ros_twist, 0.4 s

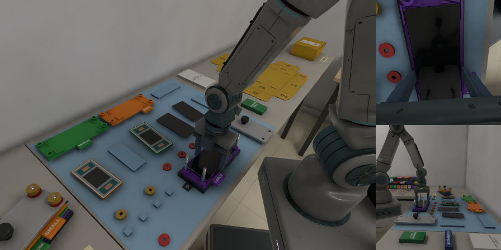R 337 -103 41, 0 0 -100, -83 56 0, 77. Base. Camera 412 360 543, 0 -77 -63, -99 -7 9

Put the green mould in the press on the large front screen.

twist: {linear: {x: 0.011, y: -0.002, z: 0.013}, angular: {x: 0.00, y: 0.00, z: 0.00}}
gripper: {position: 0.100}
cmd_vel: {linear: {x: 0.000, y: 0.000}, angular: {z: 0.000}}
